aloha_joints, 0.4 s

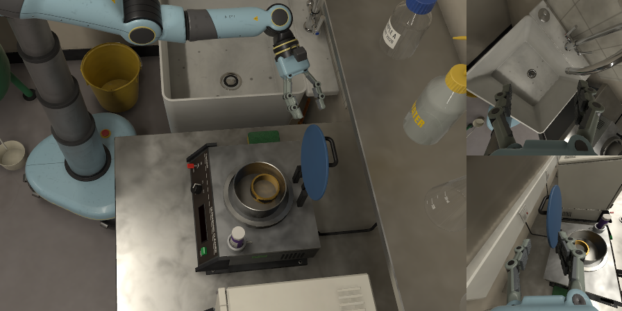R joints 58 -2 31 -61 -73 -91, 713 -404 335, 30 -82 -48, -95 -29 -11, 50. L joints 30 0 90 0 -95 -136, 602 242 276, 41 0 -91, 64 -71 29, 104. Torso joints 736. Camera 390 -1029 1378, 11 44 -89, 99 -11 6
[0.518, -0.001, 1.569, -0.001, -1.665, -2.367, 1.00, 1.012, -0.038, 0.538, -1.067, -1.283, -1.589, 0.49, 0.736]

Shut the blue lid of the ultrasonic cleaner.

[0.518, 0.000, 1.568, 0.001, -1.666, -2.367, 1.00, 0.994, 0.026, 0.504, -1.044, -1.176, -1.531, 0.30, 0.736]
